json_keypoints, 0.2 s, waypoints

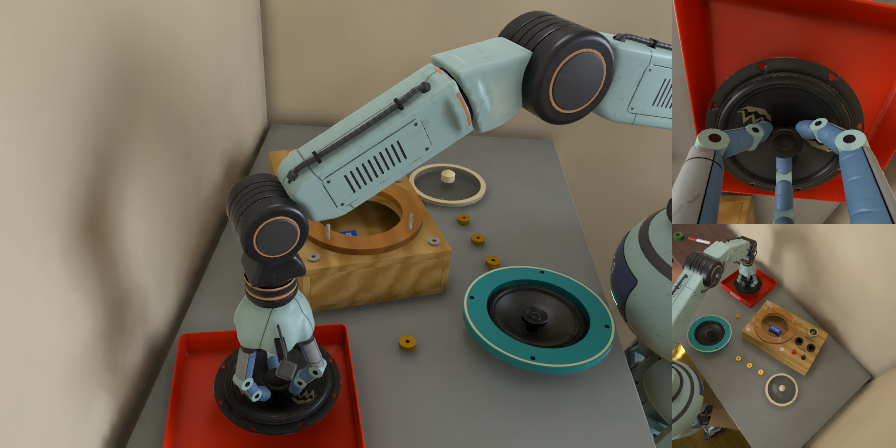R 542 409 56, 0 0 -100, 100 0 0, 29, tips 0 -22 146, 19 11 146, -20 12 146. Base. Camera 318 918 688, 23 -78 -58, -96 -28 1
{"arm": {"points": [542.6, 408.6, 175.8, 517.9, 408.7, 55.8, 566.8, 408.6, 55.7], "thumb": [0.0, -21.5, 145.5], "index": [19.4, 11.4, 146.3], "middle": [-20.2, 11.8, 145.7]}, "base": [0.0, 0.0, 0.000]}

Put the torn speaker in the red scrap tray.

{"arm": {"points": [542.6, 408.5, 177.3, 525.2, 408.5, 57.3, 559.5, 408.6, 57.2], "thumb": [0.0, -6.0, 138.0], "index": [-1.6, 0.0, 134.3], "middle": [0.3, 1.3, 134.2]}, "base": [0.0, -0.1, 0.000]}
